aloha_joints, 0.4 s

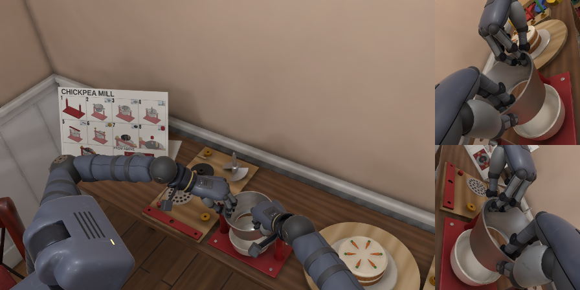R joints 97 41 -99 108 99 -32 -11, 514 -5 150, 14 23 -96, 27 92 26, 0, tips 15 38 124, 23 50 126, 6 50 124, -10 43 56, -22 42 51. L joints 71 59 -68 124 71 -48 13, 495 107 149, 21 -19 -96, -57 77 -28, 0, tips 15 -41 125, 24 -54 125, 6 -54 126, -10 -43 56, -22 -42 51. Torso joints 569. Camera -11 -473 1096, 49 56 -67, 70 -71 -9
[1.242, 1.023, -1.188, 2.165, 1.244, -0.844, 0.225, 0.00, 0.015, -0.041, 0.125, 0.024, -0.054, 0.125, 0.006, -0.054, 0.126, -0.010, -0.043, 0.056, -0.022, -0.042, 0.051, 1.696, 0.716, -1.722, 1.882, 1.732, -0.564, -0.194, 0.00, 0.015, 0.038, 0.124, 0.023, 0.050, 0.126, 0.006, 0.050, 0.124, -0.010, 0.043, 0.056, -0.022, 0.042, 0.051, 0.569]

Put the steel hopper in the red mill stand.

[1.238, 1.028, -1.189, 2.166, 1.242, -0.840, 0.221, 0.00, 0.019, -0.072, 0.109, 0.021, -0.040, 0.119, 0.005, -0.039, 0.117, -0.010, -0.043, 0.055, -0.021, -0.042, 0.051, 1.701, 0.715, -1.730, 1.889, 1.711, -0.560, -0.175, 0.00, 0.018, 0.068, 0.109, 0.019, 0.034, 0.119, 0.005, 0.040, 0.118, -0.011, 0.043, 0.056, -0.022, 0.042, 0.051, 0.569]
